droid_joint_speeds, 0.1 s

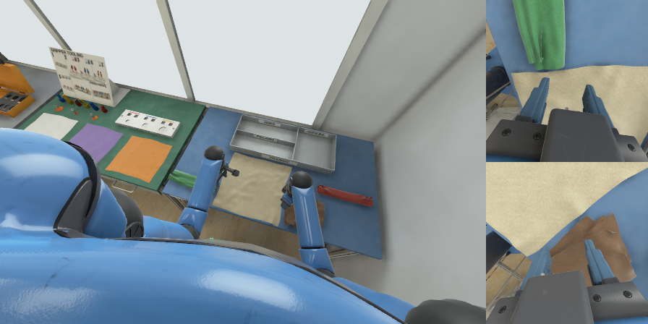R joints -19 1 97 0 -98 -43, 420 -99 72, 0 0 -100, 88 -48 0, 54. L joints 4 0 98 0 -98 71, 435 241 71, 0 0 -100, 97 -25 0, 54. Torso joints 808. Base. Camera 95 20 898, 49 15 -86, 29 -96 0

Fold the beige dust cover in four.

[-0.01, 0.27, -0.41, 0.00, 0.13, -0.65, 0.43, -0.05, 0.23, -0.36, 0.00, 0.11, 0.40, 0.43, 0.000, 0.000, 0.000, 0.00]
